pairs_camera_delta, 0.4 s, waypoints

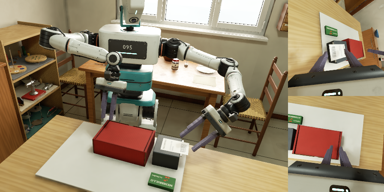R -165 91 1015, -15 97 17, -96 -19 23, 27. L 186 190 941, -76 63 15, -65 -73 -21, 72. Base. Camera 733, 5 -87 -49

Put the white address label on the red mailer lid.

R: position x=+0 y=+0 z=+0 rotation rx=+0.5 ry=+0.4 rz=+0.0 | L: position x=-14 y=+11 z=+2 rotation rx=+0.0 ry=-0.1 rz=-0.1 | base forward=+0 left=+0 turn_left=+0.0
